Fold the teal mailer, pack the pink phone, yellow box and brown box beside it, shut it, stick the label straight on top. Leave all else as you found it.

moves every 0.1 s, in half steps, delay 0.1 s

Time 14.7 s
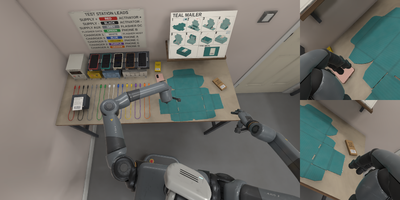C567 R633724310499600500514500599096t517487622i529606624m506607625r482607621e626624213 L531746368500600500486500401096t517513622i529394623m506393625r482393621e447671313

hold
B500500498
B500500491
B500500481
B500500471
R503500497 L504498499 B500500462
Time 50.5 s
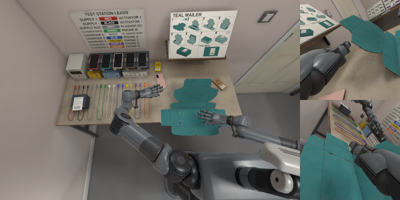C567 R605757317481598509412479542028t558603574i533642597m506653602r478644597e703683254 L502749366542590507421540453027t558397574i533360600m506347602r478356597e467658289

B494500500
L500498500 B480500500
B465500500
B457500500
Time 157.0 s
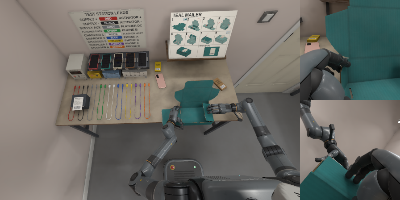C567 R611760336428570499430428499050t514513623i526579625m506580625r485579621e667711260 L556763334563574523516517403096t517537607i529391622m506388624r481387619e484715225

L500502500499500501500i500501500
L500504497m500503501
L501504493497500500500i499505502
L501506490i499508503
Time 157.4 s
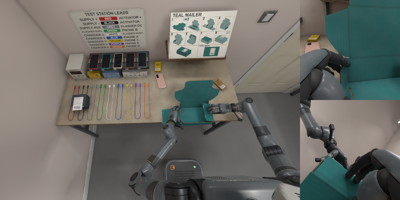C567 R611760336428570499430428499050t514514623i526579625m506580625r485579621e667711260 L556763334563575523516517403096t517537607i529391622m506390624r481387619e484715225

L501506490497500500500
L501506490497498500500i499508503m500501501
L501506487i499506502m500500501
L501504487497496497500i500502501m500499500e501502490
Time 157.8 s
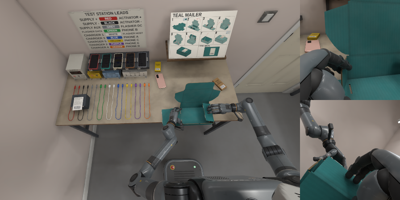C567 R611760336428570499430428499049t514514623i526579625m506580625r485579621e667711260 L556764332563575522516515402096t517537607i529399625m506390625r481387619e483715224

L504504490497494497500i501491497m500499499
L504504490496494499500i502483494
L507504490496492499500i502485494m500501498
L508504491497488497500i501486493m500504499
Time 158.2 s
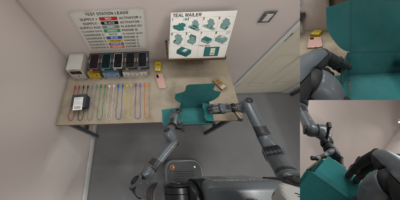C567 R612760336428570499430428499049t514514623i526579625m506580625r485579621e667711260 L556765329563575523520513403096t517537607i529395624m506387624r481387619e484716221

L507502493497490497500i501488493m500507500
Li501492496m500512503
R500500500 Li500497499m500513505
Li500501501m500511505
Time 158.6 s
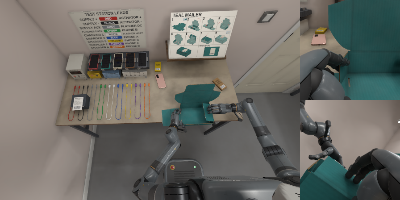C567 R612760336428570499430428499049t514514623i526579625m506580625r485579621e667711260 L558765328562574525526511404096t517537607i530386620m506386621r481387619e488718218

L500502500i499505502m500511505
R500502500 Li499506502m500512504
Lm500514504
Li500502501m500513503
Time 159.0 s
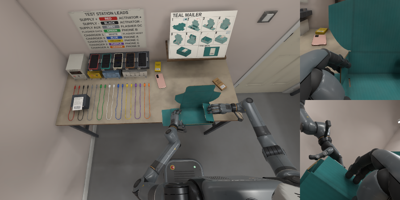C567 R612760336428570499430428499049t514514623i526579625m506580625r485579621e667711260 L557765328562574526526511404096t517537607i529395623m506389625r481387619e488718217

Li500502501m500512501
Li500500501m500508500
Li501492497m500503498
Li502484494m500500498
